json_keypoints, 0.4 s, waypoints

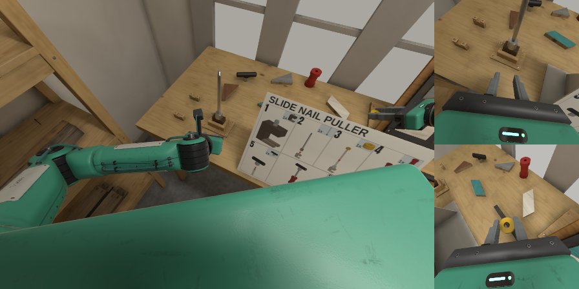R 410 -605 166, 66 28 -70, 39 -92 0, 31. L 459 -46 95, 66 -27 -71, -37 -93 1, 30. Base. Camera 118 -14 634, 49 -8 -87, -17 -99 0
{"right": {"points": [330.6, -638.1, 249.9, 400.0, -581.3, 166.2, 419.6, -628.0, 166.1]}, "left": {"points": [380.8, -13.7, 179.8, 450.1, -69.3, 95.3, 468.8, -22.5, 94.9]}, "base": [0.0, 0.0, 0.000]}

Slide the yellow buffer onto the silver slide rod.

{"right": {"points": [394.0, -542.8, 326.7, 445.4, -470.6, 243.3, 472.3, -501.4, 243.2]}, "left": {"points": [380.8, -13.7, 179.9, 450.1, -69.4, 95.5, 468.8, -22.6, 95.1]}, "base": [-0.1, 0.0, 0.000]}
